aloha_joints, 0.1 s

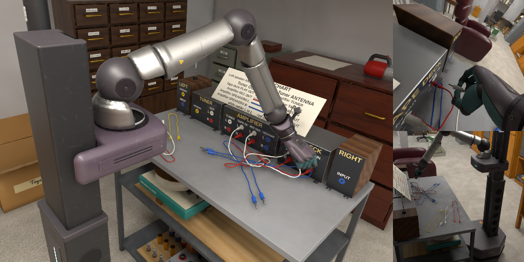R joints 17 70 2 75 103 -33 -36, 643 -257 74, 26 0 -97, 2 -100 0, 0, tips 20 35 106, 19 55 107, 7 45 63, -10 43 56, -22 42 51. Torso joints 819. Base. Camera -328 -666 697, 63 63 -46, 73 -68 6
[0.298, 1.214, 0.035, 1.312, 1.795, -0.583, -0.629, 0.00, 0.020, 0.035, 0.106, 0.019, 0.055, 0.107, 0.007, 0.045, 0.063, -0.010, 0.043, 0.056, -0.022, 0.042, 0.051, 0.819, 0.000, 0.000, 0.000]

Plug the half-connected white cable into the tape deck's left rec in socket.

[0.307, 1.253, 0.058, 1.243, 1.830, -0.611, -0.678, 0.00, 0.022, 0.050, 0.098, 0.022, 0.041, 0.098, 0.007, 0.045, 0.063, -0.010, 0.043, 0.056, -0.021, 0.041, 0.052, 0.819, 0.000, 0.000, 0.000]
